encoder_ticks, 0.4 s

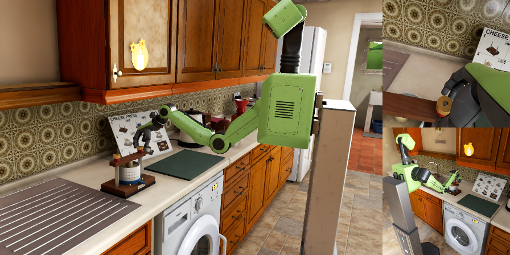R joints 41 0 78 -79 28, 700 -135 177, 10 29 -95, 93 -37 -1, 43, tips 14 18 124, 24 76 125, 6 76 125, -10 40 66. Torso joints 922. Base. Camera -39 1105 605, 36 -91 -22, -93 -37 4
2513,2043,2932,1154,2365,43,14,18,124,24,76,125,6,76,125,-10,40,66,922,0,0,2048

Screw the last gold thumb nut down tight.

2548,2036,2887,1135,2199,43,14,18,124,24,76,125,6,76,125,-10,40,66,922,0,0,2048
